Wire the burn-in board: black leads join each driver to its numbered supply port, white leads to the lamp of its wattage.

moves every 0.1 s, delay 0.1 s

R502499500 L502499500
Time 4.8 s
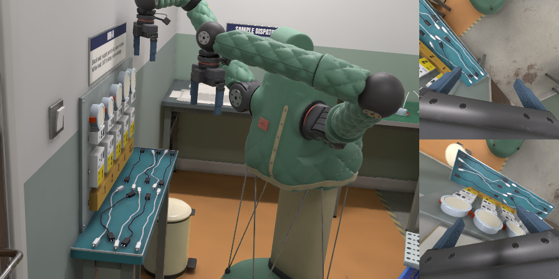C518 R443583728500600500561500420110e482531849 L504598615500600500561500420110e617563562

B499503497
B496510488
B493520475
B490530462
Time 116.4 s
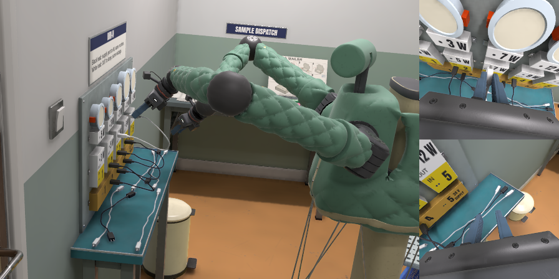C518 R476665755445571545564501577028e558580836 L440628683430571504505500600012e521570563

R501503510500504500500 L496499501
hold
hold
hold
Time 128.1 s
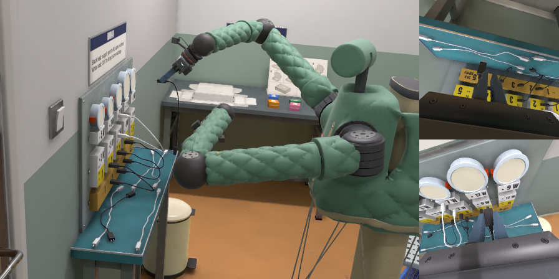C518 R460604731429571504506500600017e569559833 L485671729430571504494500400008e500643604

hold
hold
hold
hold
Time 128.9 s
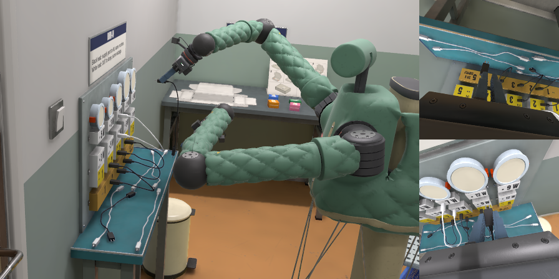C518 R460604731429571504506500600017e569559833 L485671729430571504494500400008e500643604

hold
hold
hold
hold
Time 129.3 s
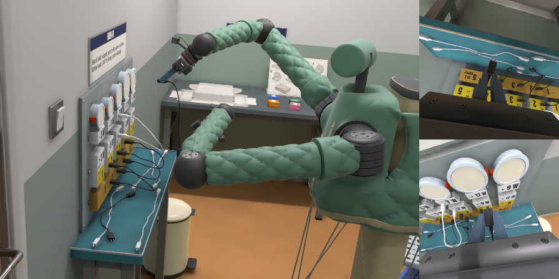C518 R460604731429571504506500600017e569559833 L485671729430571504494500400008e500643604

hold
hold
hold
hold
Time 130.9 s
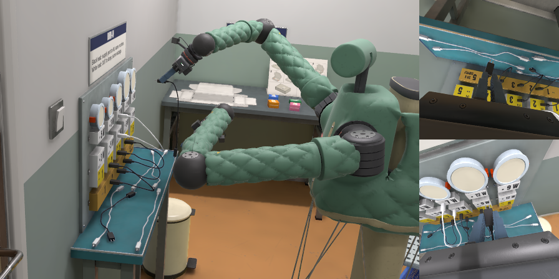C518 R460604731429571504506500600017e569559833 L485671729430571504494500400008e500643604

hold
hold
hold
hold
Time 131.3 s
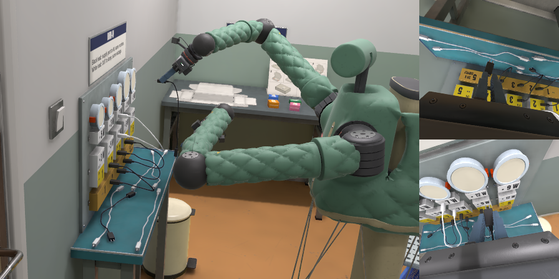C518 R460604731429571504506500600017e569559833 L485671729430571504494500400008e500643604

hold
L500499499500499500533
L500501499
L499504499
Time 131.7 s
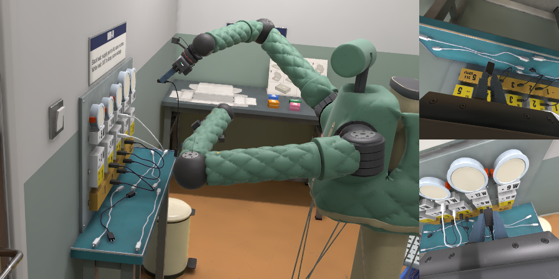C518 R460604731429571504506500600017e569559833 L485671729430571504494500400014e500643604

L499506499
L498507499500501501500
L497507499
L495506499
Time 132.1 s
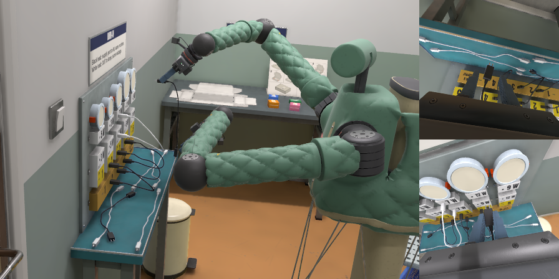C518 R460604731429571504506500600017e569559833 L484675729429571504494500400041e500645604

L493506500e500501499
L490505500e500500499
L487504500
L489502500500500500500
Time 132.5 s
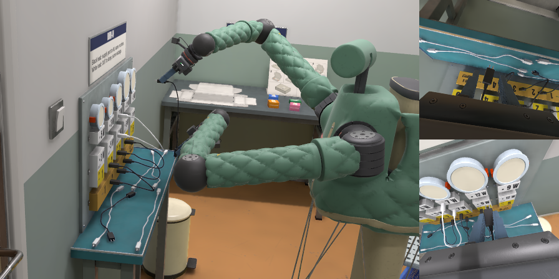C518 R460604731429571504506500600017e569559833 L480678729429570504494499400041e500645603

L494501500
L498499500
L500498499
hold
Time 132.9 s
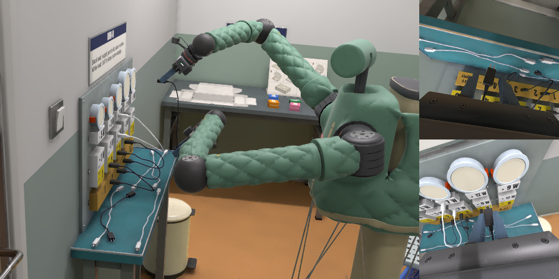C518 R460604731429571504506500600017e569559833 L477679729429570504494499400041e500645603

hold
hold
L501498499500500500460
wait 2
L501499500
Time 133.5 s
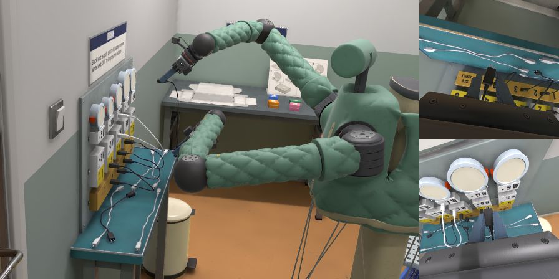C518 R460604731429571504506500600017e569559833 L477678729429571504494499400018e500645603

hold
hold
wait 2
L501497499498502500500
L500496499494505500500
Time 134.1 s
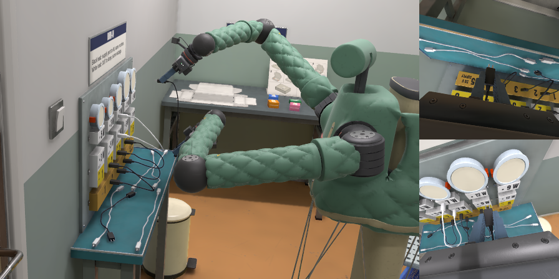C518 R460604731429571504506500600017e569559833 L477678729429571504494499400017e500645603

R502499501 L500495500489511501500
R502501504 L500494501484517501500
R502503509 L499493501478523502500e496466500
R502505514 L497492501474526502500e497461504
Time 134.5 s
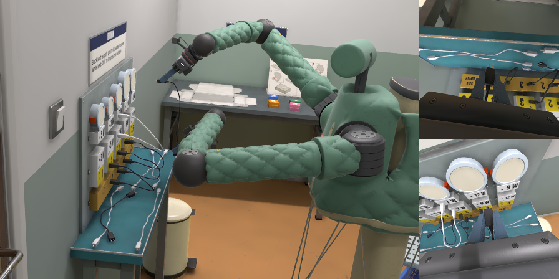C518 R460605732429571504506500600017e570559834 L477677730429570504479485403017e499639603

R502507521 L496493502471529502500e497458505
R502509525 L496493502470530502500e499458506
R503514529 L495497502470530502500e500463505
R502510530 L492495502470530503500e501463506
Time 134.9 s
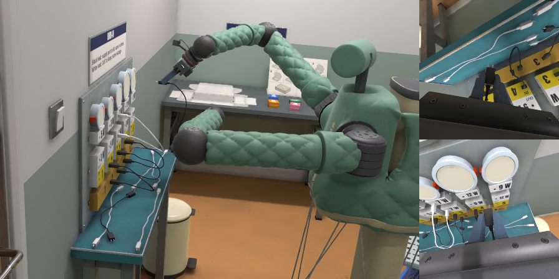C518 R461609740429571504506500600017e574564839 L475676731428569505447449432017e498621605

R503513531 L490500501469531503500e502465508
R503513529 L490500502469530503500e503466511
R502514528 L488501502469530503500e504467514
R502516527 L488502502469530503500
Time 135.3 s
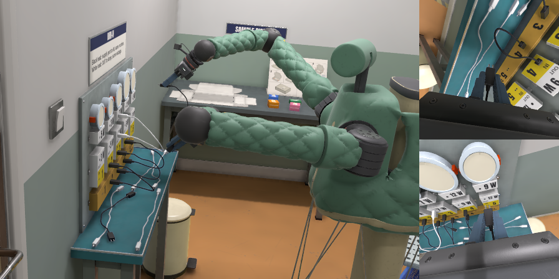C518 R462614752429570504506500600017e581571847 L471675732427568506432428486017e499605607

R501518525 L485503502469530503500
R501522522 L484505502468530503500
R500525518 L483506502468530503500e505476520
R500527515 L482506501469529503500e506475521
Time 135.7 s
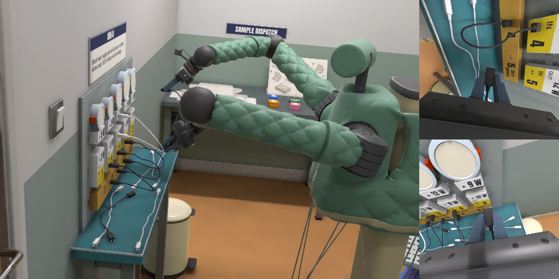C518 R462622763429571504506500600017e586579853 L465677733427568507442433546017e502592613

R500528514 L481506501469529503500e506478521
R500529514 L479507501469530504500e506482523
R499530515 L478507501470528504500e506485524
R499530514 L476506501472526504500e505488524
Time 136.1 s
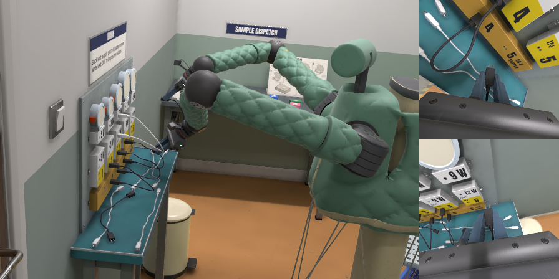C518 R461634770429571504506500600017e589586857 L457681734426567508474461588017e505581620

R499528513 L476506501478520503500e503495521
R500526512 L476506500484515502500e500503517
R500521510 L479505500491509501500e499507513
R500516508 L482502500496504501500
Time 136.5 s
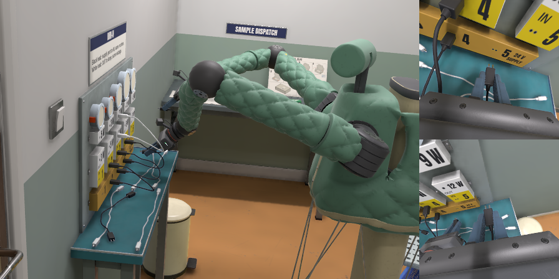C518 R461647776429571504506500600017e591592859 L446684735425566508504492600017e507576627

R500510505 L488501500499501500500
R501505503 L493500499
R501501501 L497499499500500500500
hold
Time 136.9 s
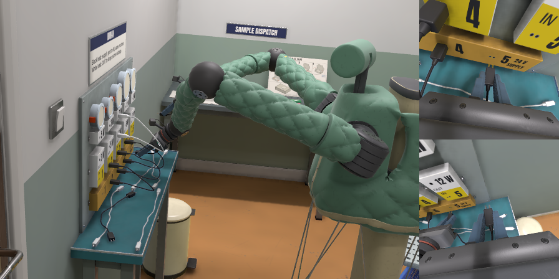C518 R460653779429570504506500600017e592595861 L440686736426566509508496600017e507577629

hold
hold
L498499499499500501500
L495499499
L492499500498501501500e496512505
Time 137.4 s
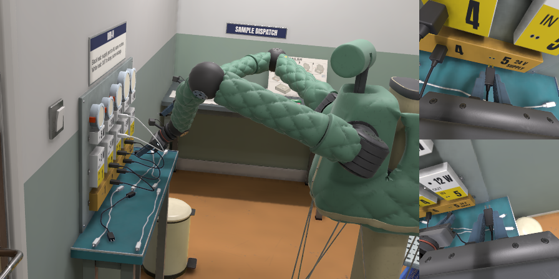C518 R460653779429571504506500600017e592595861 L440686736425566508508497600017e507577629

L490499499e494517501
L489499499e492522498
L489498499e492523497
L488499500500500500500e494519501
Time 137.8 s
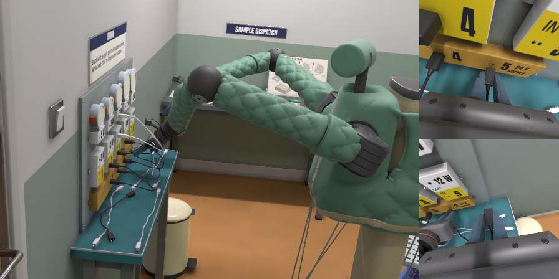C518 R460653779429571504506500600017e592595861 L436686736425565507508499600018e505581628

R501499499 L486499500
L488499500
L488499500
L490499499
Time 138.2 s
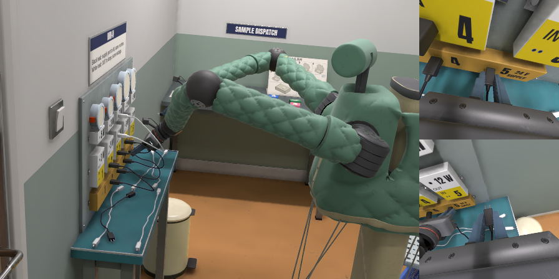C518 R461653779429570504506500600017e592595861 L433686736425566506508499600017e504584628

L494499499
L498499499
L502499499
hold
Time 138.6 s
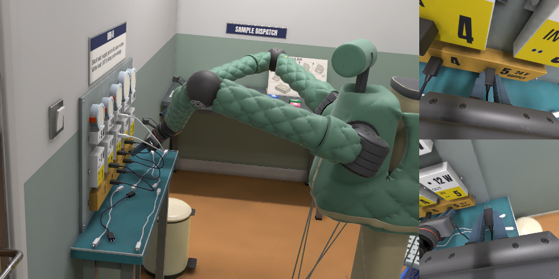C518 R460653779429571504506500600017e591595860 L433686736425566507508499600017e504584627

hold
hold
hold
hold
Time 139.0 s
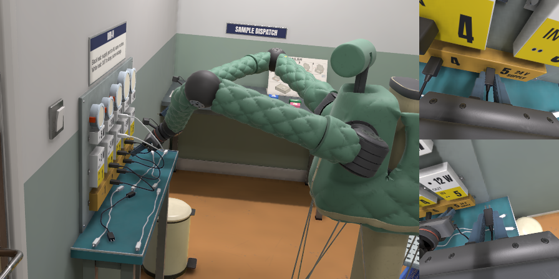C518 R460653779429571504506500600017e592595861 L433686736424565507508499600017e504584627

L502499499500500500511
hold
hold
L501497499
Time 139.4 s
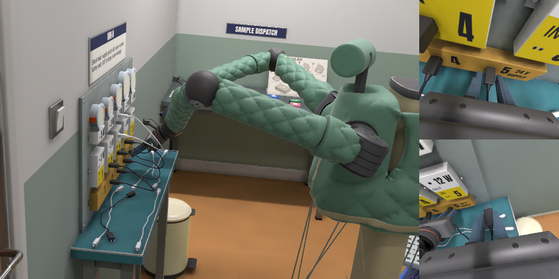C518 R460653779429571504506500600017e592595861 L433686736424565507508499600028e504584627

hold
hold
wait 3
L503496499
L507494498
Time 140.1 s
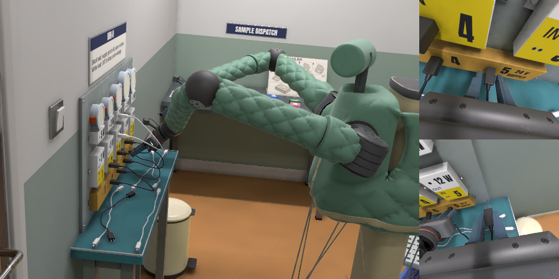C518 R460653779429571504506500600017e592595861 L433686736425565507508499600028e504584627

L514489497
L521486495
R501499495 L530483492e504487495
R500501490 L538482488e506483492
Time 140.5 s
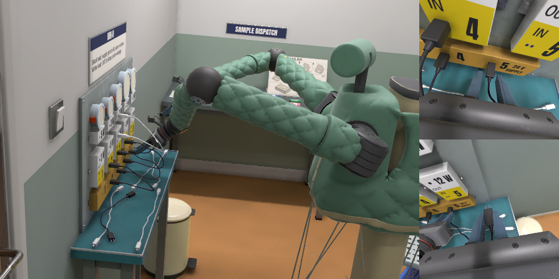C518 R460653779429571504506500600017e592595861 L440682735424565507508499600028e505580625

R497503482e480493490 L546481483e507481487
R495506475 L552483479e507482484
R493508466501499499500 L553484476e507483484
R492511459 L552486473500499499500e507484482
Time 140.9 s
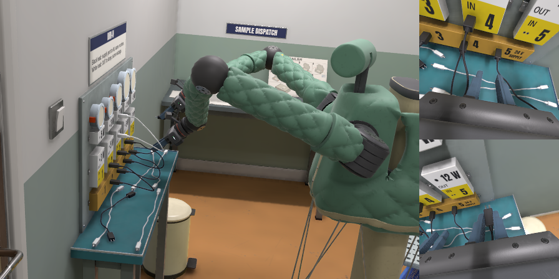C518 R458655771429571504506500600017e586592858 L459675728424565507509499600028e509571619

R490511457 L543489467500497499500e507487480
R489511460 L533491460500495499500
R486511465 L523493451500492499500
R484509472 L513493444500490499500
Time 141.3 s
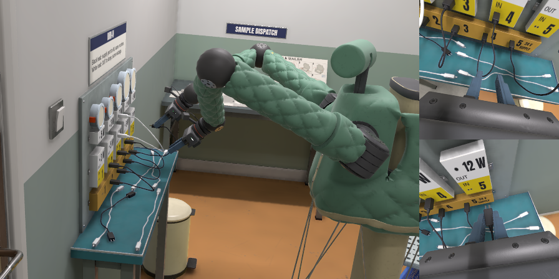C518 R454661755430571504505499600017e571589848 L475671713425566504504498600028e512563609

R481507480 L503496439500488498500e507497461
R480505487 L497497436500488498500e509497459
R480504492 L495497433500487499500
R484503494 L495497434500487499500
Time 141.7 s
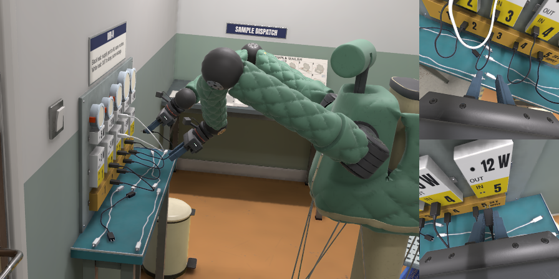C518 R445664748430571504505499600017e560589841 L475670688426567492488498599028e517560592

R490501496 L495497434500487498500
R494500498 L494497434500486498500e514503456
L496498434500487499500e516502459
L496497435499487499500
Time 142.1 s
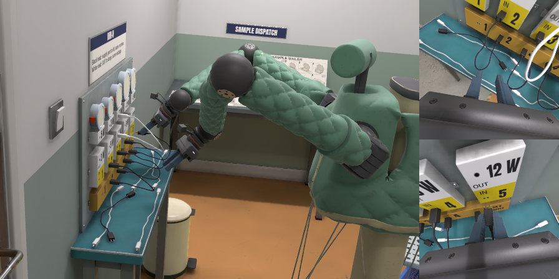C518 R441665746430571504505500600017e556589838 L472669662430569479470498595028e523560572

L495497434499487499500
L495497434500487499500
L496497438500488499500e517529448
L496497440500488499500e516548440
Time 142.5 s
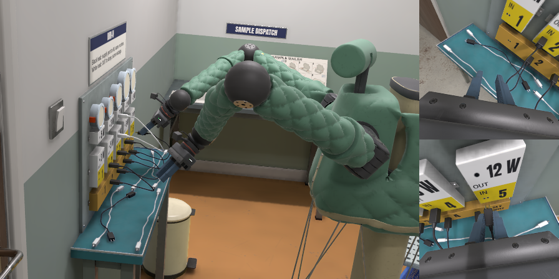C518 R441666746430571504505500600017e556589838 L470668635436570467454499589028e531561553

L497499449500490499500e513556447
L498499460500492499500e511548460
L499498474500494500500e507536474
L499498484500496500500e503523486
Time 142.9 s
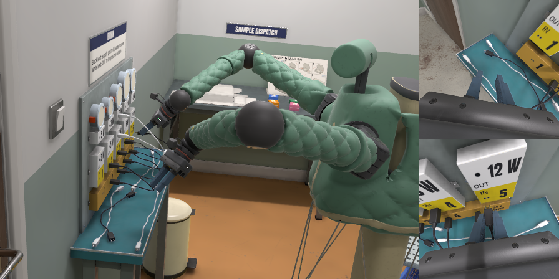C518 R441665746430571504505499600017e556590838 L468668616442571460442500582028e539579530

L500498494e499512496
hold
hold
hold
hold
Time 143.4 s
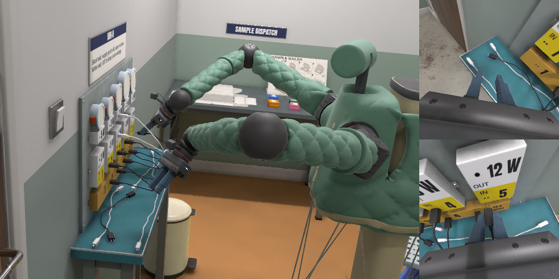C518 R441665746430571504505500600017e556590838 L468668613443571458440500580028e541585525

hold
R501498501 L501499501
hold
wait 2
R498499500 L498501498500498500514
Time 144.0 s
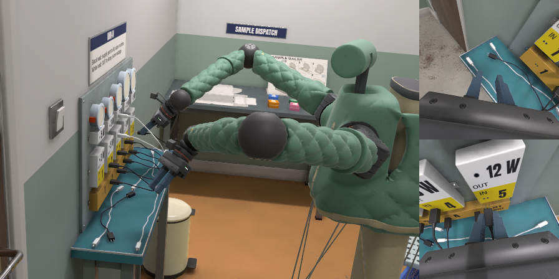C518 R441665747430571504505500600017e556590838 L468668614443571458440500580028e540585526

R495499500500500501500 L493505495500494500500
R491499500e490500491 L486511490500488500500
R489499500 L480515486500484500500
R488498500 L475519484499480500500
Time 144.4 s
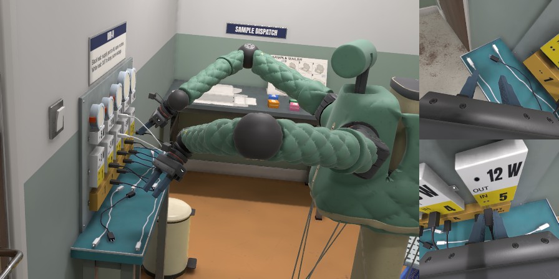C518 R438666747429571504505500600017e555590837 L464671611449571452431500573042e538586528

R489498500 L474521483499478500500
R489499501 L473522483500477500500
R488499501500500501500 L473521483500477501500e475518525
R487499501 L472522483500477501500e475519526
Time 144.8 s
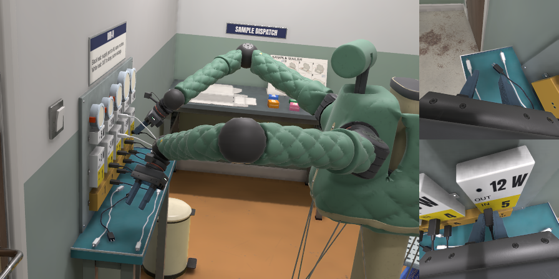C518 R434665747430571504505500600017e553589836 L452680604466571438412500548042e530592535

R488499501 L473522483500478500500e477520525
R491499501 L476524483500480500500
R494499501 L478525484500483500500
R498499501 L486526486500488500500
